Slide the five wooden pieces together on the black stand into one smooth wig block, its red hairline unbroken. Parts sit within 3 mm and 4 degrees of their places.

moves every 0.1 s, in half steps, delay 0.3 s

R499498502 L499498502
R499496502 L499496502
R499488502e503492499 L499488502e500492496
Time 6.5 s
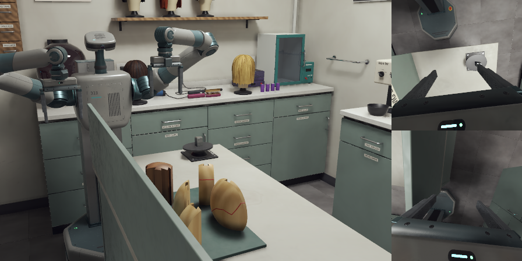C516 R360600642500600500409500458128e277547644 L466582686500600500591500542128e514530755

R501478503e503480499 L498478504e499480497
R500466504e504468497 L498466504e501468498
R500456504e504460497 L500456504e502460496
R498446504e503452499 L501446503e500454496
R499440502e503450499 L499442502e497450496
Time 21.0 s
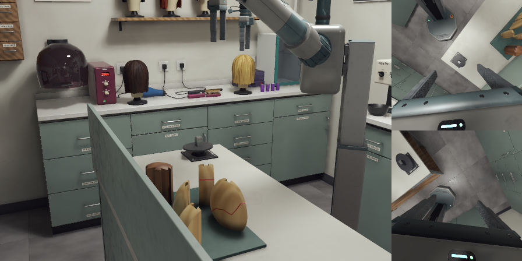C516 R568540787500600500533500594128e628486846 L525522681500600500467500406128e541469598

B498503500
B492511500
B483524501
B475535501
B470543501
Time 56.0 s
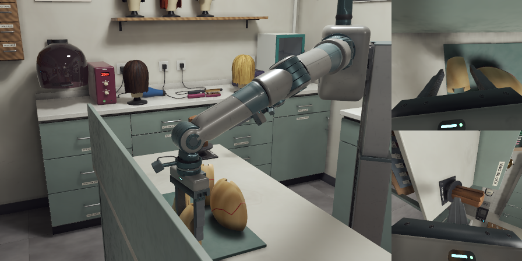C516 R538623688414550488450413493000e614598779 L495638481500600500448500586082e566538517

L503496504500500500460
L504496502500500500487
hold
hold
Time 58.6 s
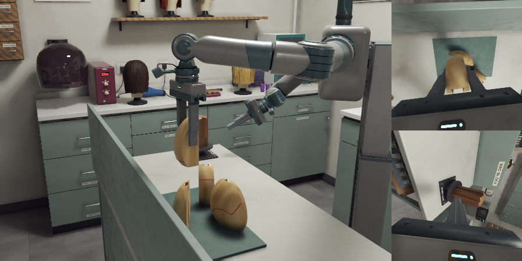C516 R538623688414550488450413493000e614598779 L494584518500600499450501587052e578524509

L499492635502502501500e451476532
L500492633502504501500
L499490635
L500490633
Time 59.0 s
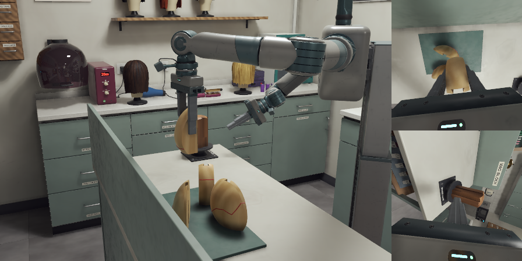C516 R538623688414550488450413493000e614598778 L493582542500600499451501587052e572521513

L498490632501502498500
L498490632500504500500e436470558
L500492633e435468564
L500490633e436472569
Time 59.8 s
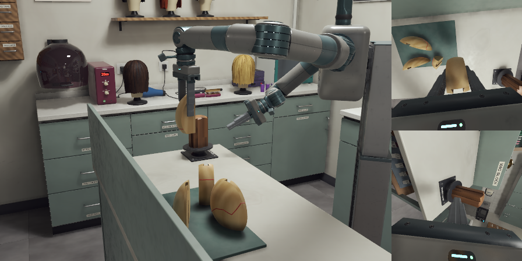C516 R538623688414550488450413493000e614599778 L492580591500600499455501589052e551511533

L501490631500502500500e442478596
L501490631
L498490632502504501500
L498490632
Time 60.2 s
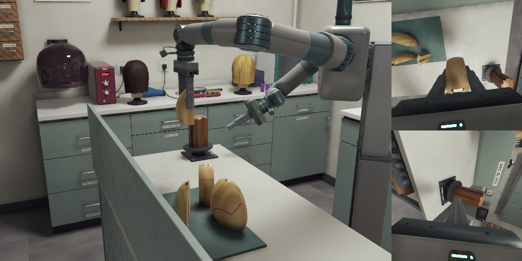C516 R538623688414550488450413493000e614599778 L491579615500600500456500590052e540507549

L500490633502504501500
L501490631
L498490632e467490622
L499490631500502500500e474494623
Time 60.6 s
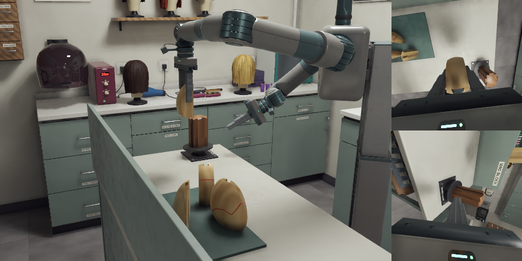C516 R538623688414550488450413493000e614599778 L490578639500600500458500591052e532504567

L500492624e482492620
L501494612502504501500e485502608
L501500589e490506589
L502510565
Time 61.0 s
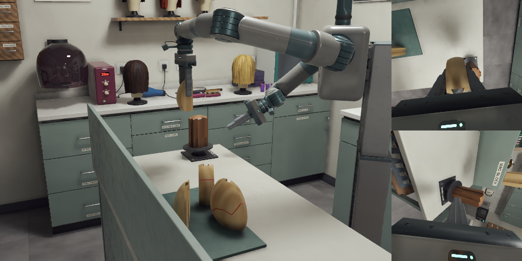C516 R538623688414550488450413493000e614599778 L489577663501600500459501591052e526503589

L500524540
L501536521
L501538507
L502536501
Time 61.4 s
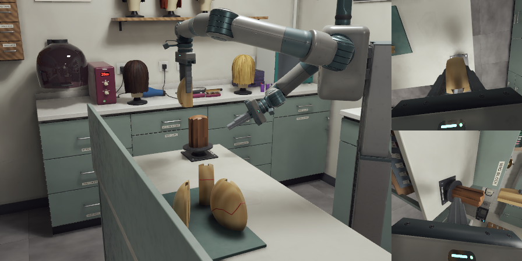C516 R538623688414550488450413493000e614599778 L489578679501600500460500592052e525504602

L503532499
L503528499
hold
L503506499
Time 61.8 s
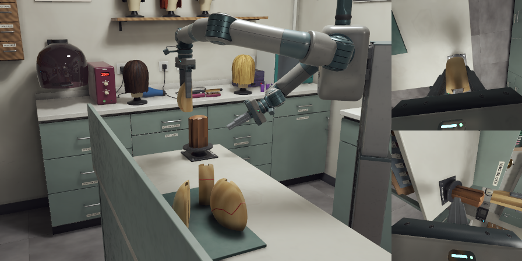C516 R538623688414550488450413493000e614599778 L489585680501600500460500592052e524508603

hold
hold
hold
hold
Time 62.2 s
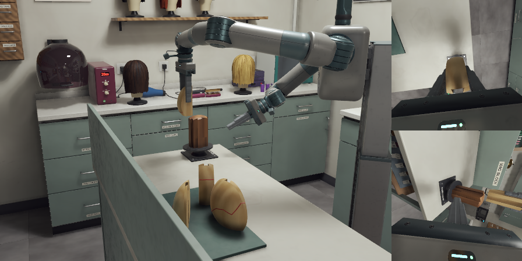C516 R538623688414550488450413493000e614599778 L489589680500600500460500592052e524509603

hold
L504496497
hold
hold
L503498499
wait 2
L503500499
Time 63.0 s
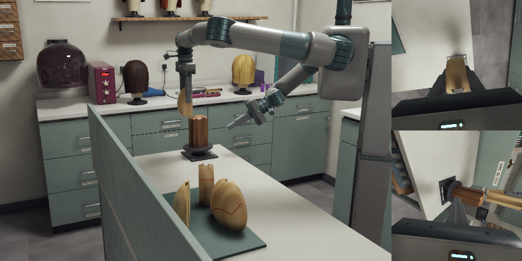C516 R538623688414550488450413493000e614599778 L489589680500600500460500592052e524509603

L502504501
L504506502
L504508502499502502500
L504510502
L503510499
L503510499500500500500
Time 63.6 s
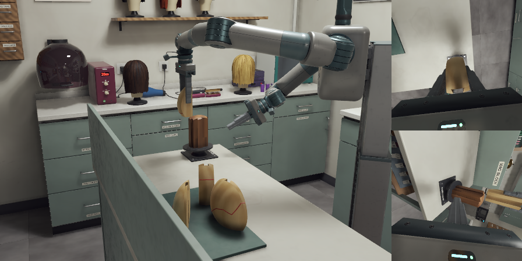C516 R538623688414550488450413493000e614599778 L489590680500600500460500592052e524510603

L503508499
L503510499
L503510499
L504510500
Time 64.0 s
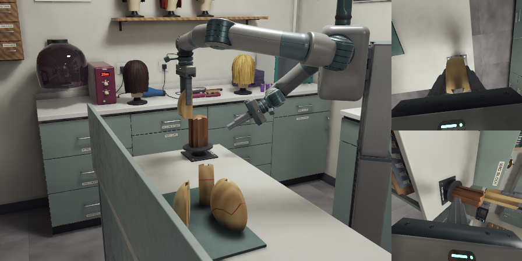C516 R538623688414550488450413493000e614599778 L489592680500600500461500592052e524511603

L504510500
L504508500
hold
hold
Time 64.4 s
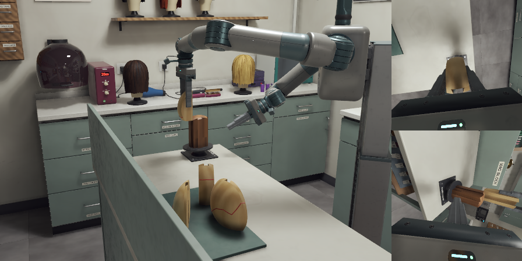C516 R538623688414550488450413493000e614599778 L489595680500600500461500592052e523513603

hold
L503512499
L503528499
L503548499
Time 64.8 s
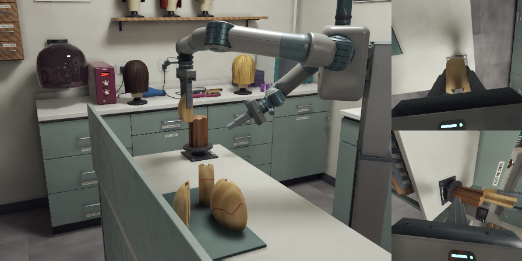C516 R538623688414550488450413493000e614599778 L489596680500600500461500592052e523513604

L501556498
L503562499
L503564499
L503564499
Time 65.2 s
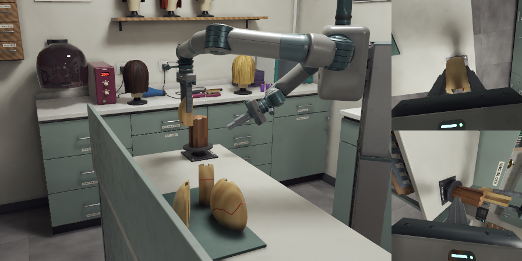C516 R538623688414550488450413493000e614599778 L489603680500600500461500592052e523517604

L503564499
L503562499
L503558499
L504546500
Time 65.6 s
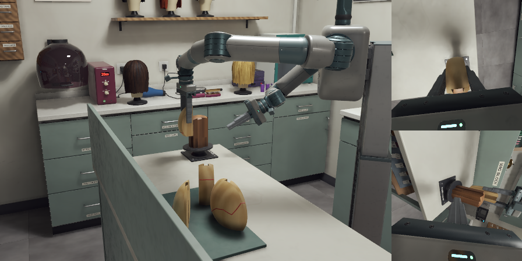C516 R538623688414550488450413493000e614599778 L489616680500600500461500592052e522524605

L503532499
L503522499
L503518499500500500520
hold
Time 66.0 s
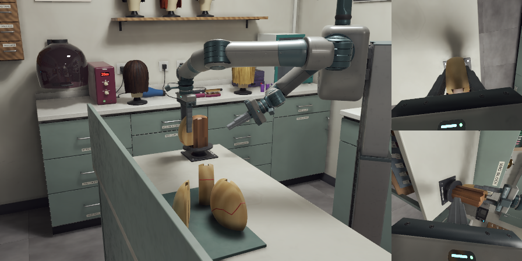C516 R538623688414550488450413493000e614599778 L489625680500600500461500592052e522530606

hold
hold
hold
hold
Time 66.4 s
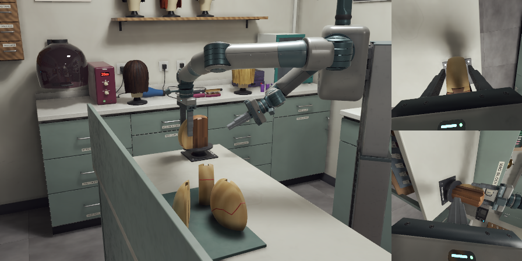C516 R538623688414550488450413493000e614599778 L489628680500600500461500592072e522532607

L503470499e499482502
L503440499e499466502
L503406499e502444492
L504396495500502500500
L505404485500506500500
L507424468500514500500
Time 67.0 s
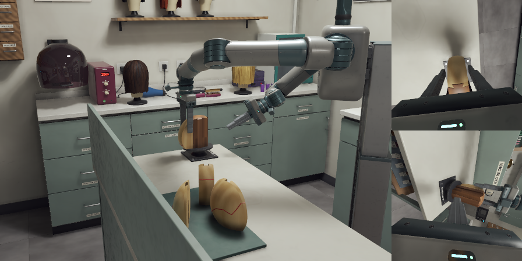C516 R538623688414550488450413493000e614599778 L489619680500600500461500592072e522526605

L509448444500524500500
L512462424500532500500
L516474408500540500500
L518480400500544500500
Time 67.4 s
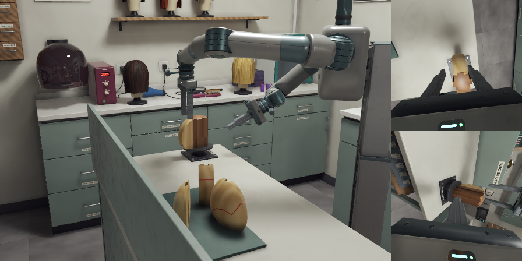C516 R538623688414550488450413493000e614599778 L490605675500600500469500595072e523517598

L518484398498546499500
L518486398498546499500
L518488398498546499500
L519492396499546497503e529496412
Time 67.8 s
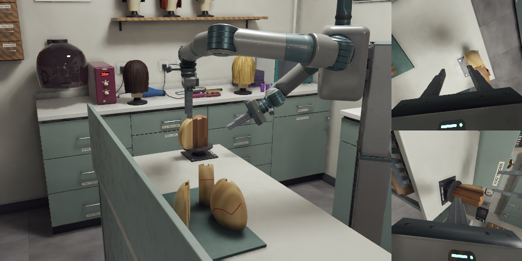C516 R538623688414550488450413493000e614599778 L493601658499600500495500600072e526515581

L519494396501544498500e533498414
L521494397500544500500e537502414
L521496397500546500500
L518498398498546499500
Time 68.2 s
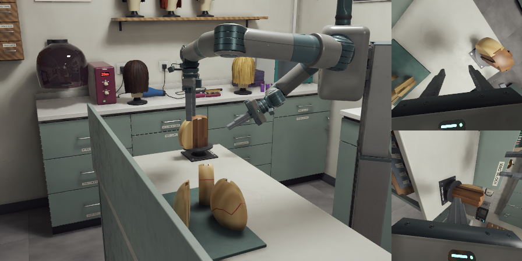C516 R538623688414550488450413493000e614599778 L495599639500600500524500597075e531514563

L518498398498546499500
L518498398498546499503
L520498399500546500500
L518498398500546500500
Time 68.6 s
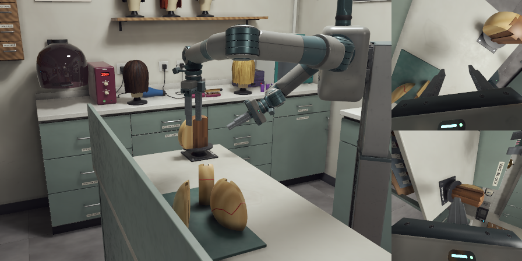C516 R538623688414550488450413493000e613599778 L498599620500600500551500586075e540516546

L520498399500546500500e555512433
L520496399498546499500e557506437
L520498399498546499500
L520498399498546499503
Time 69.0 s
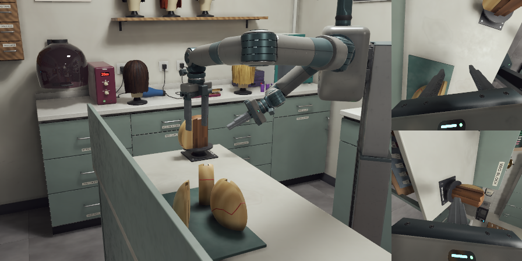C516 R538623688414550488450413493000e614599778 L501599601500600501574500568078e551520532

L518498398500546500500
L518498398500544500500
L518498398499544502500
L519498400497544501500
